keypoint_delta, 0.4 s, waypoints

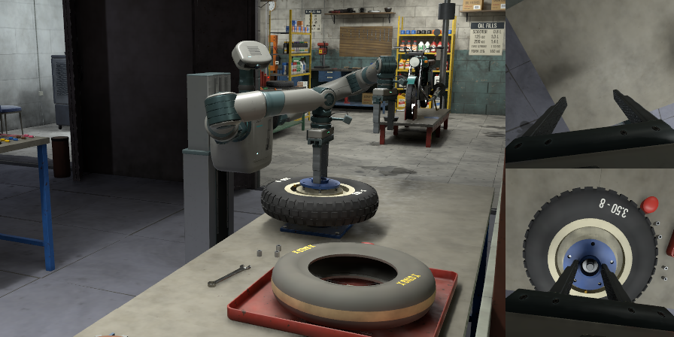R 221 427 1943, 0 100 0, -41 0 -91, 56. L 536 339 2481, 0 100 -1, -62 -1 -79, 114. Base. Camera 1354, 0 20 98, 100 0 0

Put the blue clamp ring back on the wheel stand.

R500513500496499491505499510 L500500500500500500500500500 B500500500
